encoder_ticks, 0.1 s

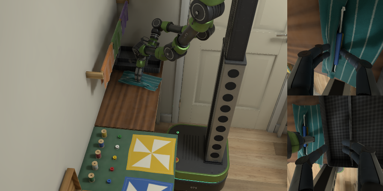R joints 26 -11 95 51 -94 59, 413 -247 97, 27 16 -95, 0 -99 -17, 35, tips 0 -27 145, 12 25 146, -12 25 146. L joints -42 23 47 17 -62 115, 448 -91 29, 7 37 -92, -17 -91 -38, 24, tips 0 21 145, 12 -20 146, -12 -20 147. Torso joints 784. Base. Camera 181 1669 1506, 10 -73 -68, -99 -13 0
2342,1919,3133,2626,973,2714,35,0,-27,145,12,25,146,-12,25,146,1566,2309,2584,2240,1348,3351,24,0,21,145,12,-20,146,-12,-20,147,784,0,0,2048

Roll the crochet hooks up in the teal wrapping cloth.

2342,1920,3133,2626,973,2714,36,0,-27,145,12,26,146,-12,26,146,1550,2333,2548,2203,1347,3382,16,0,16,143,12,-15,145,-12,-16,146,784,0,0,2048
